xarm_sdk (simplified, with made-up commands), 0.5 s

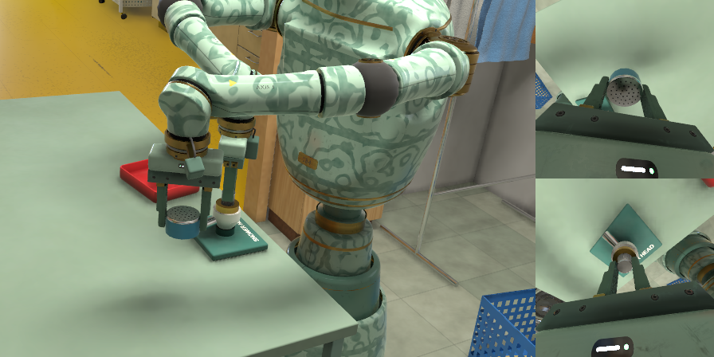R 439 70 106, 1 0 -100, -71 -71 -1, 25. L 628 179 150, -1 1 -100, 74 -68 -1, 55. Camera 1251 981 722, -64 -64 -43, -74 67 11
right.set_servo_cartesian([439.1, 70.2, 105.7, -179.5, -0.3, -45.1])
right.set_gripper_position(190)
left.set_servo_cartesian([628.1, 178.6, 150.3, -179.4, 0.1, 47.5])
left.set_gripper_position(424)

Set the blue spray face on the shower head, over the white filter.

right.set_servo_cartesian([439.6, 70.3, 92.6, -179.6, -0.3, -45.1])
right.set_gripper_position(144)
left.set_servo_cartesian([628.5, 178.8, 150.3, -179.3, 0.1, 47.5])
left.set_gripper_position(347)
